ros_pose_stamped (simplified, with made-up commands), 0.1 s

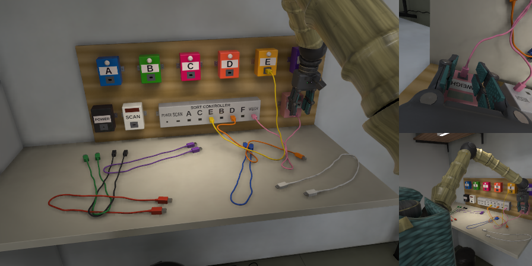R 76 -1000 120, 3 -16 -99, 98 19 0, 42. Base. Camera 386 39 527, 6 -89 -44, -100 -6 -3
pose: {position: {x: 0.0764, y: -1.0003, z: 0.1202}, orientation: {x: 0.636, y: 0.768, z: -0.051, w: 0.062}}
gripper: {position: 0.0419}
base: {forward: 0.0000, left: 0.0000, turn_left: 0.000}

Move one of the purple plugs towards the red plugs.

pose: {position: {x: 0.0767, y: -0.9856, z: 0.1504}, orientation: {x: 0.641, y: 0.764, z: -0.051, w: 0.059}}
base: {forward: 0.0001, left: 0.0000, turn_left: 0.000}
